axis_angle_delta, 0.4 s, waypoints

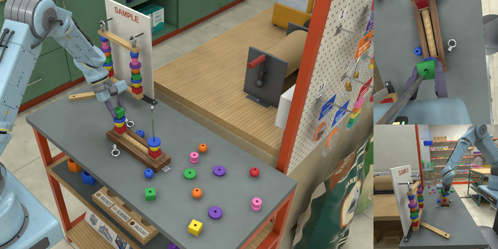R 546 108 122, 0 -50 -87, -100 0 0, 29. Camera -66 -765 963, 57 51 -65, 68 -73 2

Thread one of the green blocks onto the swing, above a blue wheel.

position: 0.0 0.0 -0.8; rotation: 0.52 -0.68 0.52 0.1; gripper: 4.2
